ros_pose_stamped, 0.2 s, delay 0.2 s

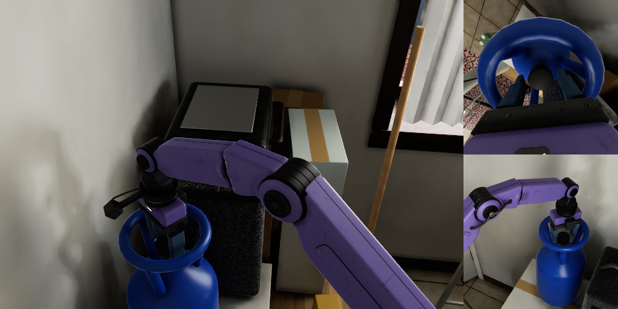R 556 -304 1013, 0 0 -100, 74 -67 0, 64. Camera 352 248 1646, 10 -80 -59, -99 -13 0
pose: {position: {x: 0.5558, y: -0.3043, z: 1.0130}, orientation: {x: 0.913, y: 0.407, z: 0.000, w: 0.000}}
gripper: {position: 0.0637}

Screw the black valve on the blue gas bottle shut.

pose: {position: {x: 0.5571, y: -0.3040, z: 1.0674}, orientation: {x: 0.912, y: 0.407, z: 0.028, w: 0.039}}
